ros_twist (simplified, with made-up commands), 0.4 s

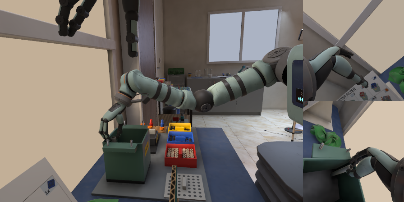R 650 -53 164, 0 1 -100, 72 70 0, 18, tips 12 24 104, 20 55 105, 5 54 105. L 537 241 445, 34 0 -94, -94 0 -34, 81, tips 13 10 103, 18 -89 104, 3 -90 105. Base. Camera 426 501 413, 15 -96 -22, -99 -15 -4

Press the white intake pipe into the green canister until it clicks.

right_twist: {linear: {x: -0.001, y: 0.001, z: 0.001}, angular: {x: 0.00, y: 0.00, z: 0.00}}
right_gripper: {position: 0.011}
right_thumb: {thumb_x: 0.000, thumb_y: 0.008, thumb_z: 0.000}
right_index: {index_x: -0.002, index_y: -0.012, index_z: -0.001}
right_middle: {middle_x: 0.000, middle_y: -0.008, middle_z: 0.000}
left_twist: {linear: {x: 0.000, y: 0.000, z: 0.000}, angular: {x: 0.00, y: 0.00, z: 0.00}}
left_gripper: {position: 0.081}
left_thumb: {thumb_x: 0.000, thumb_y: 0.000, thumb_z: 0.000}
left_index: {index_x: 0.000, index_y: 0.000, index_z: 0.000}
left_middle: {middle_x: 0.000, middle_y: 0.000, middle_z: 0.000}
cmd_vel: {linear: {x: 0.000, y: 0.000}, angular: {z: 0.000}}
